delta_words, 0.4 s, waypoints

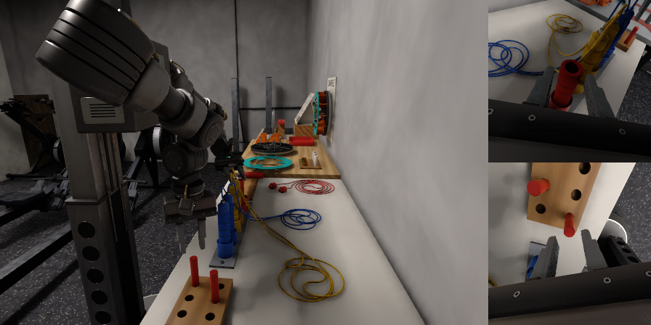R -127 346 563, -1 100 0, -93 -1 -37, 33. L -33 331 998, 35 36 -86, -93 -1 -38, 42. Base. Camera 474, -1 26 96, 100 2 0

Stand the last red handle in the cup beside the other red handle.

R right 0 tipaway 0 L right 26 up 8 away 129 tipaway 14 ccw 14 tipleft 18 B500500500
